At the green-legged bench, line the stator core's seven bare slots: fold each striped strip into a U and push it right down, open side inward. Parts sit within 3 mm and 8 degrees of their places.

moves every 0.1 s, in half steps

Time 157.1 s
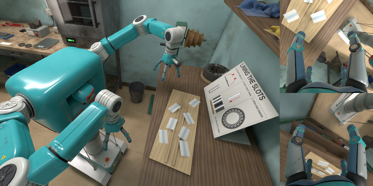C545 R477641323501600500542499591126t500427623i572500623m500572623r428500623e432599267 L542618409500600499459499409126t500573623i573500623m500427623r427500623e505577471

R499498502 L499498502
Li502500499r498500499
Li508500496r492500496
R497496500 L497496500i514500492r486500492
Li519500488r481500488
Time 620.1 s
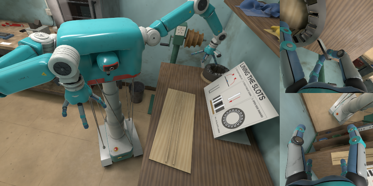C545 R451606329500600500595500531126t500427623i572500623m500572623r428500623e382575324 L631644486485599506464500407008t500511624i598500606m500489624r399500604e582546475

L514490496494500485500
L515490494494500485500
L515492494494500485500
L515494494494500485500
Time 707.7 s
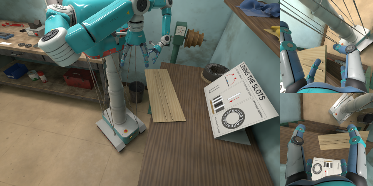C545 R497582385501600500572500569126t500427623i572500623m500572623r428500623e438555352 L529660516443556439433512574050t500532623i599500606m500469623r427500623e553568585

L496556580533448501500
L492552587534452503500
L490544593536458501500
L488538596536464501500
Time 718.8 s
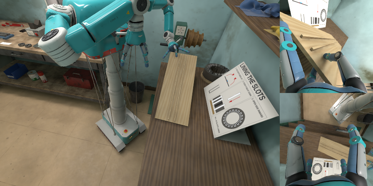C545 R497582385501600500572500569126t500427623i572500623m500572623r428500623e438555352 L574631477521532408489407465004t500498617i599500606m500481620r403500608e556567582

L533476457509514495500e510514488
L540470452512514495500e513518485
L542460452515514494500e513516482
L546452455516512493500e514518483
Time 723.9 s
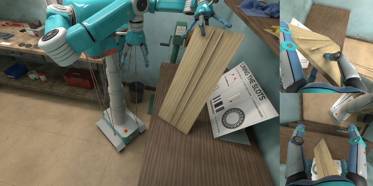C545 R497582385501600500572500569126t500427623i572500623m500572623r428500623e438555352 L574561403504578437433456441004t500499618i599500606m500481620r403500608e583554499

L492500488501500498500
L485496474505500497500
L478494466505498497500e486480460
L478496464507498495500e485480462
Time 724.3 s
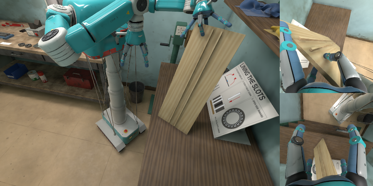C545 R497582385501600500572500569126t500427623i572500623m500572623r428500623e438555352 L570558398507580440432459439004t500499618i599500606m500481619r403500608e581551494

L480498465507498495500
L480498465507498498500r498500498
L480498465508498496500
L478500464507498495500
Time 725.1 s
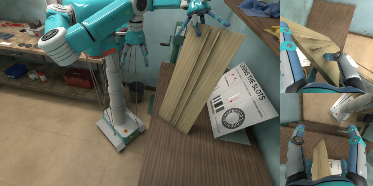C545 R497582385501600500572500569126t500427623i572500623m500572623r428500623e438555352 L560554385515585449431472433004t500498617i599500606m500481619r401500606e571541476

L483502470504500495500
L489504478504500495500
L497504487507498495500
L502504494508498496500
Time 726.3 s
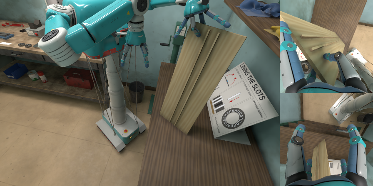C545 R498582384500600500572500569126t500427623i572500623m500572623r428500623e438555352 L558553381530589465432494427004t500498617i599500606m500480621r401500606e559534465

L499490502506498492500
L497488503506498492500
L496486505
L495486503
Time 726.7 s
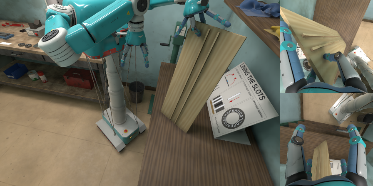C545 R498582384500600500572500569126t500427623i572500623m500572623r428500623e438555352 L558553381533589469433500426004t500497617i599500606m500480621r401500606e557532463

L497484503
L497484503
hold
hold
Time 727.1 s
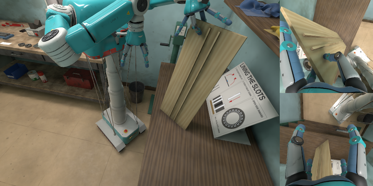C545 R498582384500600500572500569126t500427623i572500623m500572623r428500623e438555352 L558551381533589469433500426004t500497617i599500606m500480621r401500606e556531463

hold
L496490505
hold
L497488503
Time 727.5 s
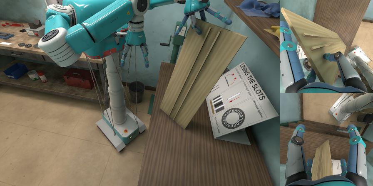C545 R498582384500600500572500569126t500427623i572500623m500572623r428500623e438555352 L558551381533589469433500426004t500497617i599500606m500480621r401500606e556531463

L497488503
L496486505
L496486505
L497486503
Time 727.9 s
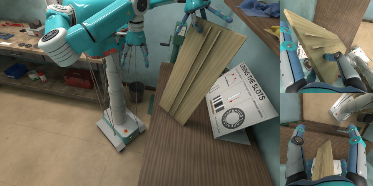C545 R498582384500600500572500569126t500427623i572500623m500572623r428500623e438555352 L558550381533589469433500426004t500497617i599500606m500480621r401500606e556530463

L497488503
L496488502
L495488503
L496486505
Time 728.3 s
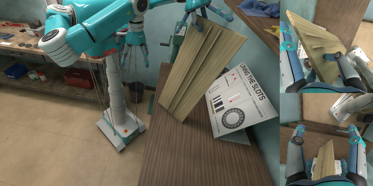C545 R498582384500600500572500569126t500427623i572500623m500572623r428500623e438555352 L558549381533589469433500426004t500498617i599500606m500480621r401500606e555530462

L496486505
L497486503
L496486502
L496486502
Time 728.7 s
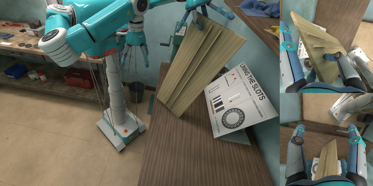C545 R498582384500600500572500569126t500427623i572500623m500572623r428500623e438555352 L558547381533589469433500426004t500498617i599500606m500480621r401500606e554529462

L496486505
L496486505
L496484505
L497486503
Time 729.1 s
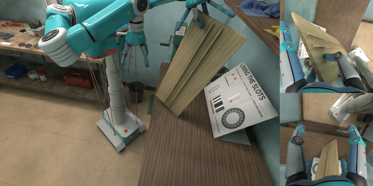C545 R498582384500600500572500569126t500427623i572500623m500572623r428500623e438555352 L558545381533589469433500426004t500498617i599500606m500480621r401500606e554528462

L497486503501500498500
hold
hold
hold
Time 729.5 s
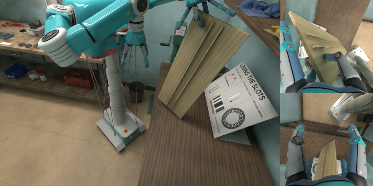C545 R498582384500600500572500569126t500427623i572500623m500572623r428500623e438555352 L559545381534589470433500426004t500498617i599500606m500480621r401500606e553527462

hold
hold
L495492503
hold
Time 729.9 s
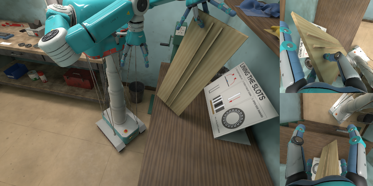C545 R498582384500600500572500569126t500427623i572500623m500572623r428500623e438555352 L558545381534589470433500426004t500498617i599500606m500480621r401500606e553527462

L496492505
L496492505
hold
hold
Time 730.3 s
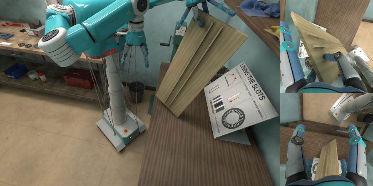C545 R498582384500600500572500569126t500427623i572500623m500572623r428500623e438555352 L558545381534589470433500426004t500498617i599500606m500480621r401500606e553527462

hold
hold
hold
hold
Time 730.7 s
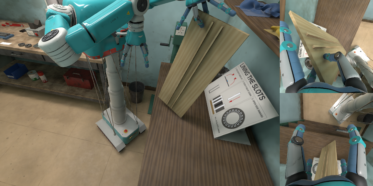C545 R498582384500600500572500569126t500427623i572500623m500572623r428500623e438555352 L558545381534589470433500426004t500498617i599500606m500480621r401500606e553527462

hold
hold
hold
hold
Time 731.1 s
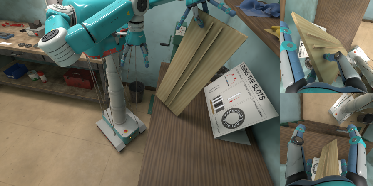C545 R498582384500600500572500569126t500427623i572500623m500572623r428500623e438555352 L558545381534589470433500426004t500498617i599500606m500480621r401500606e553527462

hold
hold
hold
hold
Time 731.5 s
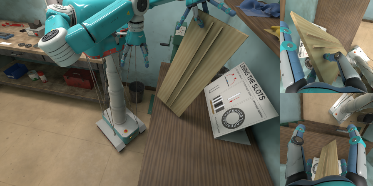C545 R498582384500600500572500569126t500427623i572500623m500572623r428500623e438555352 L558545381534589470433500426004t500498617i599500606m500480621r401500606e553527462

hold
hold
hold
hold
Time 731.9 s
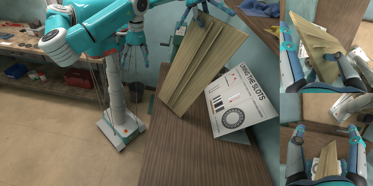C545 R498582384500600500572500569126t500427623i572500623m500572623r428500623e438555352 L558545381534589470433500426004t500498617i599500606m500480621r401500606e553527462

hold
hold
hold
hold
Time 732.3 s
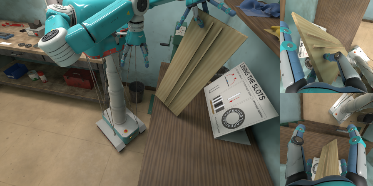C545 R498582384500600500572500569126t500427623i572500623m500572623r428500623e438555352 L558545381534589470433500426004t500498617i599500606m500480621r401500606e553527462

hold
hold
hold
hold
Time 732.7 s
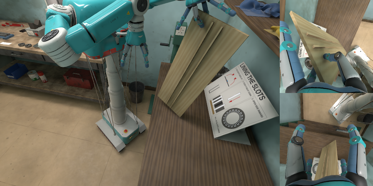C545 R498582384500600500572500569126t500427623i572500623m500572623r428500623e438555352 L558545381534589470433500426004t500498617i599500606m500480621r401500606e553527462

hold
hold
hold
hold
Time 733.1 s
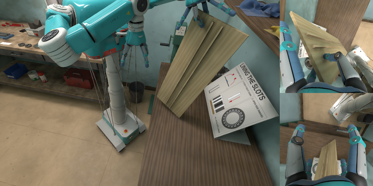C545 R498582384500600500572500569126t500427623i572500623m500572623r428500623e438555352 L558545381534589470433500426004t500498617i599500606m500480621r401500606e553527462

hold
hold
hold
hold
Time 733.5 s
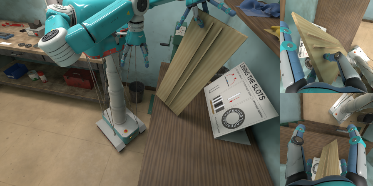C545 R498582384500600500572500569126t500427623i572500623m500572623r428500623e438555352 L558545381534589470433500426004t500498617i599500606m500480621r401500606e553527462

hold
hold
hold
hold
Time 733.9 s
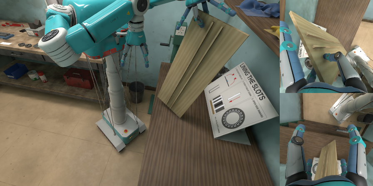C545 R498582384500600500572500569126t500427623i572500623m500572623r428500623e438555352 L558545381534589470433500426004t500498617i599500606m500480621r401500606e553527462

hold
hold
hold
hold
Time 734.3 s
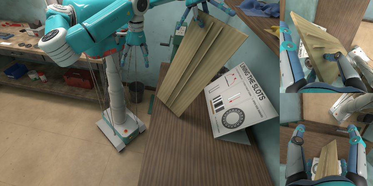C545 R498582384500600500572500569126t500427623i572500623m500572623r428500623e438555352 L558545381534589470433500426004t500498617i599500606m500480621r401500606e553527462

L498492506
L498490509
L501490511e507494511
L503490515500502500500e511494515
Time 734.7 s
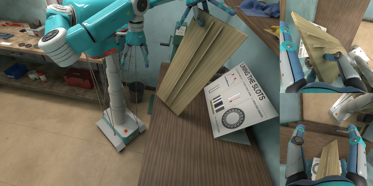C545 R498582384500600500572500569126t500427623i572500623m500572623r428500623e438555352 L559544382534589470432500426004t500498617i599500606m500480621r401500606e554527463

L505488522e517498520
L510488532500504500500e526502525
L512488539500504500500e533506532
L515490544500506500500e536504538
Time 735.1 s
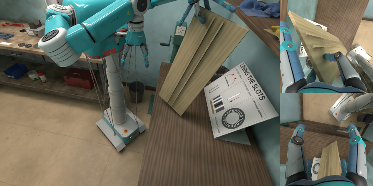C545 R498582384501600500572500569126t500427623i572500623m500572623r428500623e438555352 L562543389533589468430500428004t500497617i599500606m500480621r401500606e559527468

L517490551500506500500
L522490558500508500500
L524490562499508502500
L524492564500508503500e539494563
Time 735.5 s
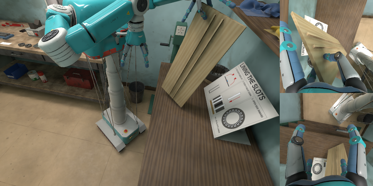C545 R498582384501600500572500569126t500427623i572500623m500572623r428500623e438555352 L567543400530589466426499432004t500498617i599500606m500480621r401500606e569529478

L524492564502508501500e535490571
L524492564500508500500e532496568
L523496563500508500500
L521496559502508501500
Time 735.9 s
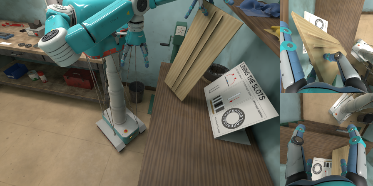C545 R498582385500600500572500569126t500427623i572500623m500572623r428500623e438555352 L573543414528589464422499437004t500498617i599500606m500480621r401500606e576529493

L521496553502506501500
L517496545500506500500
L514498540
L509496533500504500500
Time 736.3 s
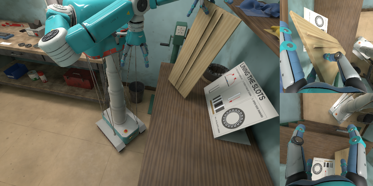C545 R498582385500600500572500569126t500427623i572500623m500572623r428500623e438555352 L577544423526589463420499440004t500498617i599500606m500480621r401500606e579531502

L505498525
L504496517500502500500
L501496511
hold
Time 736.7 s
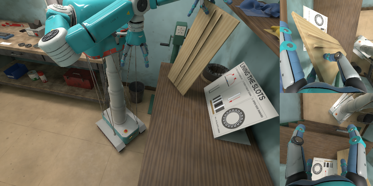C545 R498582384500600500572500569126t500427623i572500623m500572623r428500623e438555352 L579544425526589463419499441004t500498617i599500606m500480621r401500606e581532506

L498494506
L497496503
L497500503
L497502503
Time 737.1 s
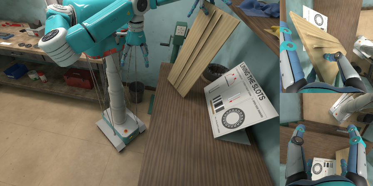C545 R498582384500600500572500569126t500427623i572500623m500572623r428500623e438555352 L579545426526589463419499441004t500498617i599500606m500480621r401500606e581532507

L496500505
L494498508498502499500
L490496512497502497500
L489494517497502497500
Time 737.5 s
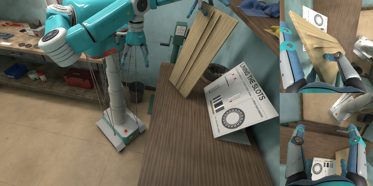C545 R498582384500600500572500569126t500427623i572500623m500572623r428500623e438555352 L578546427526588461419499442004t500498617i599500606m500480621r401500606e581533508

L486496520495502496500
L484498526494504495500
L481498529494504495500
L480498533493504496500
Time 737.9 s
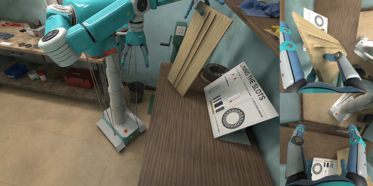C545 R498582385500600500572500569126t500427623i572500623m500572623r428500623e438555352 L575547432528586457417499444004t500498617i599500606m500480621r401500606e582534514

L478500536491504495500
L478502536491506492500
L478504536492506494500
L479504532494504495500
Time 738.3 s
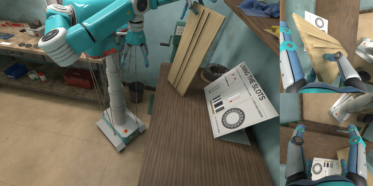C545 R498582385500600500572500569126t500427623i572500623m500572623r428500623e438555352 L571549439530582451415500447004t500497617i599500606m500480621r401500606e583536523

L481506529494504495500
L485504524494504495500
L488504521495504496500
L490502515496502499500
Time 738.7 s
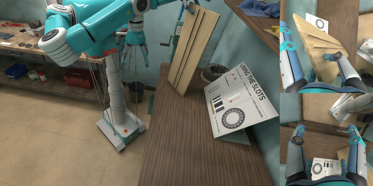C545 R497582385501600500572500569126t500427623i572500623m500572623r428500623e438555352 L568550443532578447414501449004t500497617i599500606m500480621r401500606e582536530

L493502512
hold
L499498502500502500500
hold
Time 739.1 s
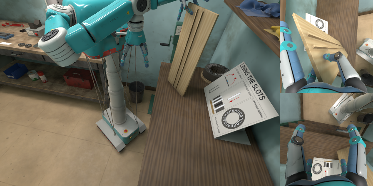C545 R497582385501600500572500569126t500427623i572500623m500572623r428500623e438555352 L568550445532578446413500450004t500497617i599500606m500480621r401500606e582537532

hold
L497500500t500500501i497500503m500507498r503500503
Lt500498499i495500505m500516493r505500505
Lt500489491m500529483r506500506
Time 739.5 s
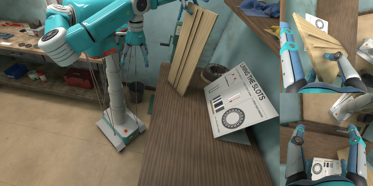C545 R497582385501600500572500569126t500427623i572500623m500572623r428500623e438555352 L567550445532578446413500450005t500499618i596500609m500481621r404500609e582537532

L500502500t500484486i494500505m500532478r507500506
Lt500483485i494500505m500531479r506500505
Li494500504r505500504
Li495500504r505500504
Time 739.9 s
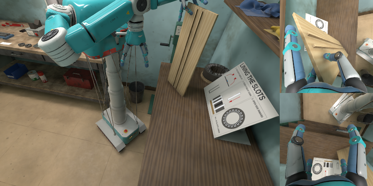C545 R497582385501600500572500569126t500427623i572500623m500572623r428500623e438555352 L567550445532578446413500450003t500499618i589500615m500482621r411500614e582537533

Li494500504r505500504
Li494500504
hold
hold
Li497500501m500530480
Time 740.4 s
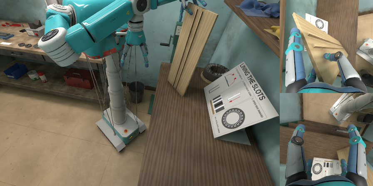C545 R497582385501600500572500569126t500427623i572500623m500572623r428500623e438555352 L567550445532578446413500450003t500498618i581500619m500482621r415500617e582537533

hold
Li497500501
Li496500502
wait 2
L499500502
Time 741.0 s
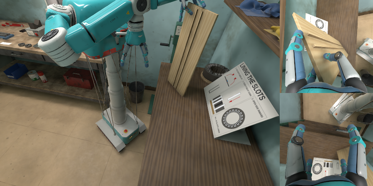C545 R497582385501600500572500569126t500427623i572500623m500572623r428500623e438555352 L567550445532578446413500450003t500498618i577500621m500482621r415500617e582537533

L499500504
L499502504
L499502504
L497500503
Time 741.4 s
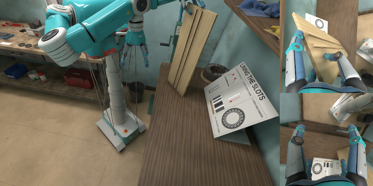C545 R497582385501600500572500569126t500427623i572500623m500572623r428500623e438555352 L567551446532578446413500450003t500498618i577500622m500482621r415500617e582537534

hold
hold
Lt500485487i499500500m500528483
L502500501500502500500t500487490m500524487
L504500501498504499500t500488492m500522489
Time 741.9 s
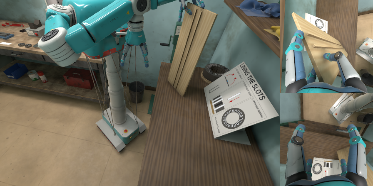C545 R497582385501600500572500569126t500427623i572500623m500572623r428500623e438555352 L567551446532578446413500450004t500499618i576500622m500482621r415500617e581537534

L506500502498506499500t500490492m500520490
L506500502500508500500t500491493m500518491
L506500502499510502500t500493495m500515494
L506500502499508502500t500494496m500513495
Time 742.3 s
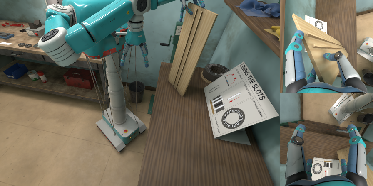C545 R497582385501600500572500569126t500427623i572500623m500572623r428500623e438555352 L568550446529577443411500455004t500499618i575500622m500481621r415500617e581537537

L506502502500506500500m500512495
L503502500500504500500t500495497m500510496
Lt500496497m500509497
Lm500508497
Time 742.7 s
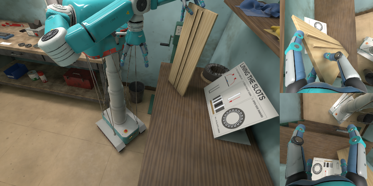C545 R497582385501600500572500569126t500427623i572500623m500572623r428500623e438555352 L569550447527577442409500458005t500499618i575500622m500481622r415500617e581538538

Lt500496498m500507498
Lt500497498m500505498
Lt500499499m500502499
Lt500501500m500499500
L501502498t500502500m500498500
